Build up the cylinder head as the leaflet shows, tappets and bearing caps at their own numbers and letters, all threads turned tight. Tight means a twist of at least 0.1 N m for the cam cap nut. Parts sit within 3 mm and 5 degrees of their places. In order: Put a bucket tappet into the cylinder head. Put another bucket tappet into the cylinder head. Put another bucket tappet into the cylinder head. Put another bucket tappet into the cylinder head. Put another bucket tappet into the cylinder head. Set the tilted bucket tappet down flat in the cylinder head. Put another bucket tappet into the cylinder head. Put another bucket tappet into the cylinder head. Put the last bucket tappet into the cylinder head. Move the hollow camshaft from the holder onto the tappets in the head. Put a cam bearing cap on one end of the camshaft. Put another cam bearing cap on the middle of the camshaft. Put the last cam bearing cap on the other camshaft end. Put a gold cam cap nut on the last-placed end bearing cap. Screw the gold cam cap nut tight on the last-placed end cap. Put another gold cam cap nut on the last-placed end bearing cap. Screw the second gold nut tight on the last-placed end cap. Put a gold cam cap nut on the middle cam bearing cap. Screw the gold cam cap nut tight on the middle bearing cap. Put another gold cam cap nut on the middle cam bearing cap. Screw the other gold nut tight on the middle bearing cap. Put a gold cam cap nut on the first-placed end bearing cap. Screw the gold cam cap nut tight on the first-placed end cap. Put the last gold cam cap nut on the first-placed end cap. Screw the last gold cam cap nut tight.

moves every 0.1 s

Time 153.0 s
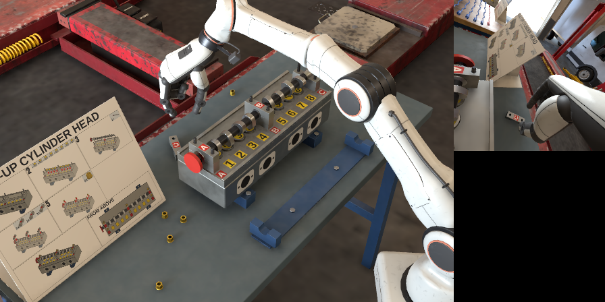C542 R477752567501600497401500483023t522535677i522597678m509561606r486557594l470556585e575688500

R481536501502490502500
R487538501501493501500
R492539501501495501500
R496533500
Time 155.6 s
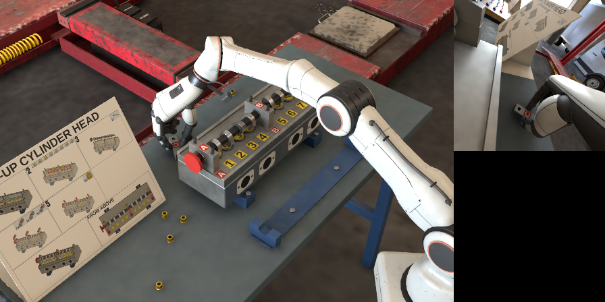C542 R470783568499600500404499472005t521548677i522586678m509562603r486557592l470556582e568703506

Rm500500495r500500496l501501496
Rm500500495r500500496l501501496
Rm500500496r500501496
Rm500500496r500501496l500501497
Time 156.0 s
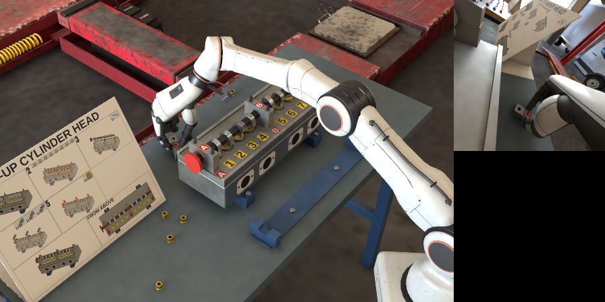C542 R470783568499600500404499472004t521548676i522585678m509561597r486557586l470557578e568703506

Rm500500496r500501496l500501497
R501497500500501500500m500500496r499501496l500501497
R503488505500504500500m500500496r499501496l500501497
R506478511501507500500
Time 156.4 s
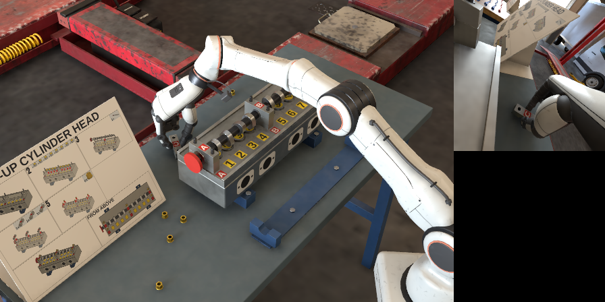C542 R470781569500600500403499474004t521548676i522586678m509562592r486559581l469558574e568702506

R510472519501511500500m500501497r500502498l500501499
R512473525500515500500
R514476528500517500500m500502499r500502499
R515478528501518500500
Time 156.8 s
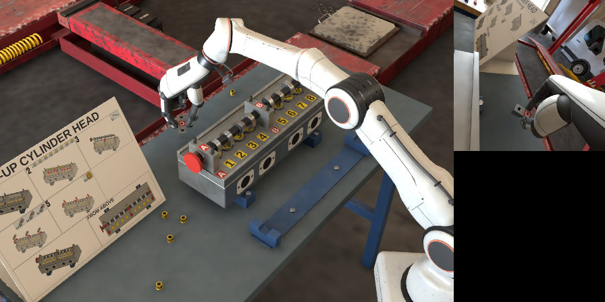C542 R475770579500600500400500494005t521548676i522586678m510563589r486560580l469559572e572698506

R517479527501519500500
R517480525501519500500
R517481524501519500500
R518481523501519500500
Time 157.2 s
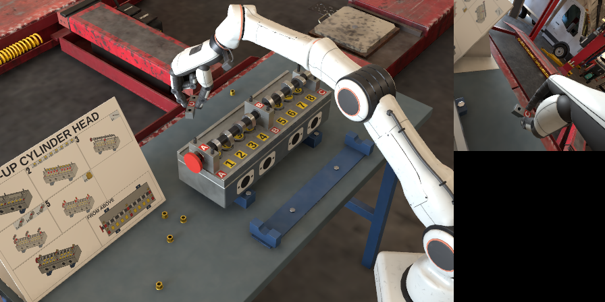C542 R482762591500600500403500523005t521548676i522586678m510564589r486561580l469559572e577692505

R518482521501519500500
R518483519501518500500
R519484518501518500500
R520484517501519499500
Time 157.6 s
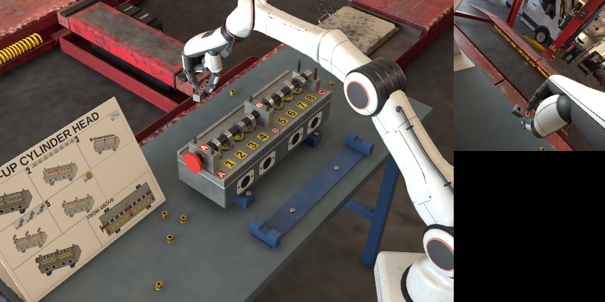C542 R490756600499600500413499549005t521548676i522586678m510564589r486561580l469559572e581687503

R521484516501519499500
R521485514501519500500
R521485512501518500500
R521485510501518499500
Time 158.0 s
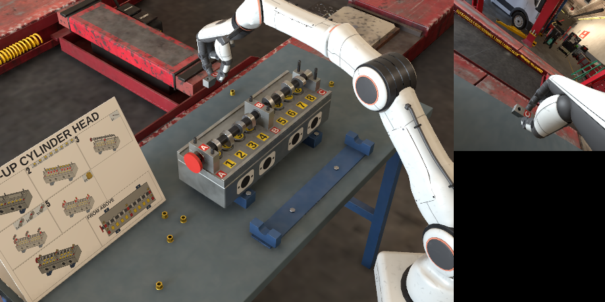C542 R499750607498600500430499572005t521548676i522586678m510564589r486561580l469559572e584682501

R522485510501519499500
R523486508501519499500
R524485507501518499500
R524486505500518498500
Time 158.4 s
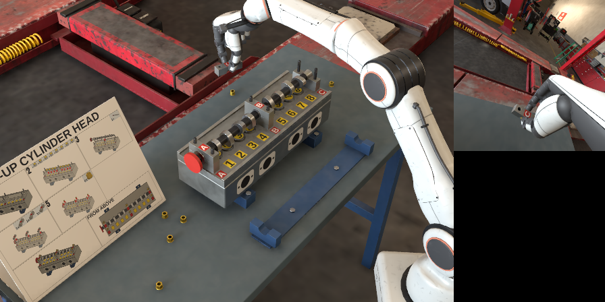C542 R508744611498600500453499588005t521548676i522586678m510564589r486561580l469559572e587677497

R524486504500519498500
R525487503500519499500
R526486501500519499500
R526487499500518498500
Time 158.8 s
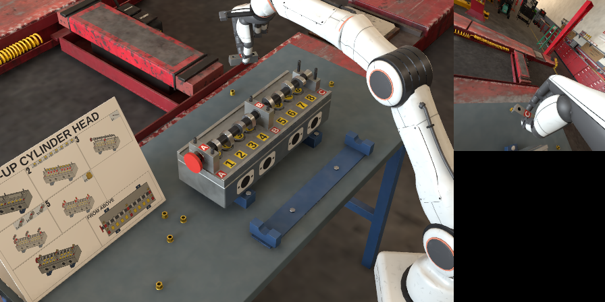C542 R519739613498600500480500598005t521548676i522586678m510564589r486561580l469559572e589674495

R526487498500518498500
R527488497500519498500
R528488495500519499500
R528489494500519499500
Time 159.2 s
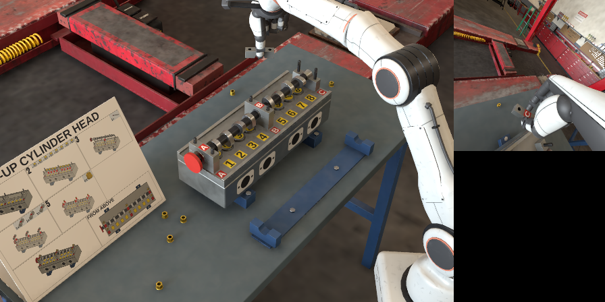C542 R530734612498600501508500600005t521548676i522586678m510564589r486561580l469559572e591671492

R529490493499518498500
R529490491499519498500
R530491489499519498500
R530491488499518498500t503519494
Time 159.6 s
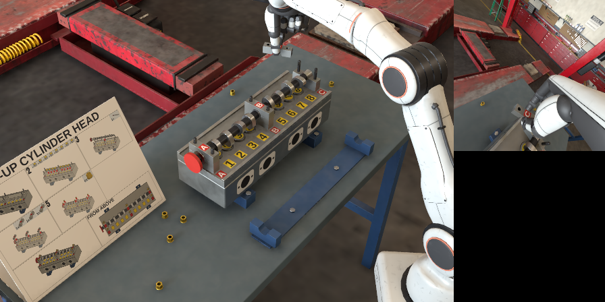C542 R541730609499600501533500595005t521548676i522586678m510564589r486561580l469559572e593668489

R531493487499518499500
R531495486499519499500
R529498485499517498500
R525502486499515498500
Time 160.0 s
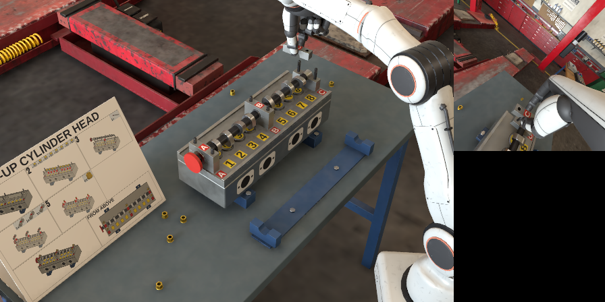C542 R555728604499600501559500580005t521548676i522586678m510564589r486561580l469559572e596665486

R519507488499511499500
R513511491499507499500
R506509494
R502503497499501499500
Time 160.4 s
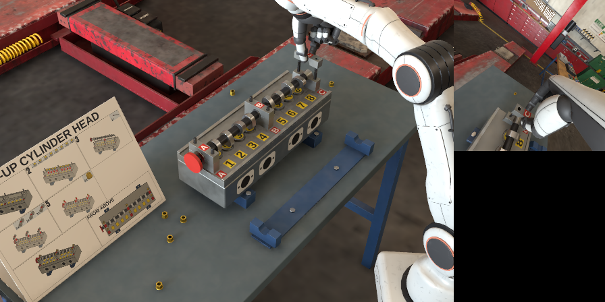C542 R561731600499600501568500573005t521548676i522586678m510564589r486561579l469559572e597664484

hold
hold
hold
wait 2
R500499498
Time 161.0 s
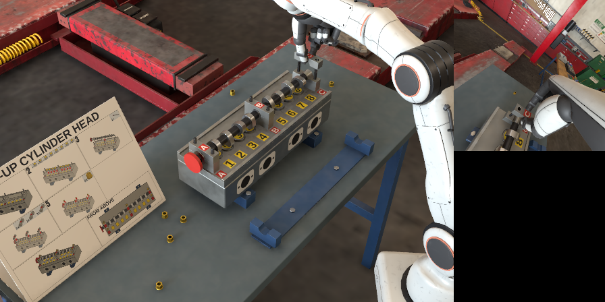C542 R561732600500600500569500573005t521548676i522586678m510564589r486561579l469559572e597664485

hold
R500499499
hold
R501499499
R501500499
R501501499
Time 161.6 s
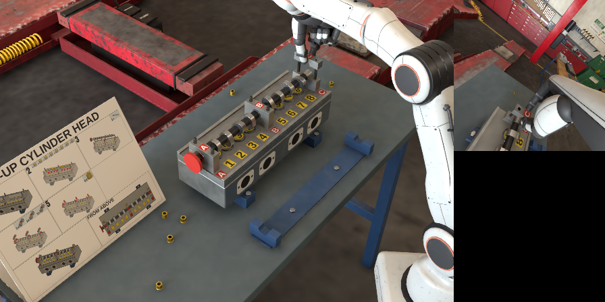C542 R561732600500600500569500573005t521548676i522586678m510564589r486561579l469559572e597665485

R501502499
R501502499
R500502499
R500503499
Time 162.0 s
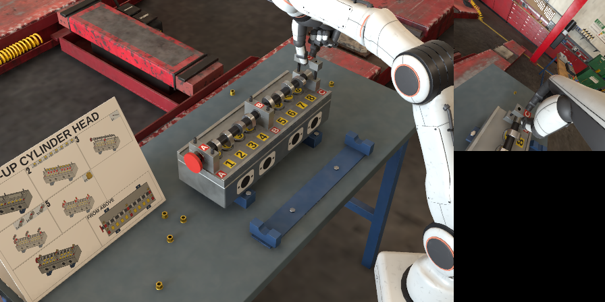C542 R561733600500600500569500573005t521548676i522586678m510564589r486561579l469559572e597665485

R500504498
R501504498
R500503499
R500503499
